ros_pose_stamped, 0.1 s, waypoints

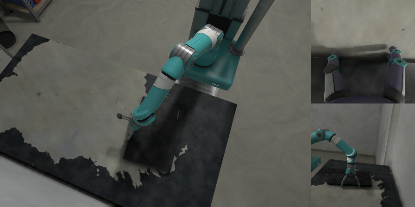R 563 -213 20, 7 -34 -94, -98 -20 0, 106, tips 0 -63 123, 10 63 123, -10 63 123. Camera 768 -4 979, -35 -14 -93, -37 93 0
pose: {position: {x: 0.5631, y: -0.2127, z: 0.0196}, orientation: {x: 0.761, y: -0.624, z: 0.137, w: 0.109}}
gripper: {position: 0.1059}
thumb: {thumb_x: 0.0000, thumb_y: -0.0627, thumb_z: 0.1226}
index: {index_x: 0.0097, index_y: 0.0625, index_z: 0.1232}
middle: {middle_x: -0.0097, middle_y: 0.0625, middle_z: 0.1233}

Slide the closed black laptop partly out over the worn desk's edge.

pose: {position: {x: 0.5631, y: -0.1733, z: 0.0190}, orientation: {x: 0.759, y: -0.627, z: 0.134, w: 0.110}}
thumb: {thumb_x: 0.0000, thumb_y: -0.0634, thumb_z: 0.1223}
index: {index_x: 0.0097, index_y: 0.0623, index_z: 0.1233}
middle: {middle_x: -0.0097, middle_y: 0.0627, middle_z: 0.1232}
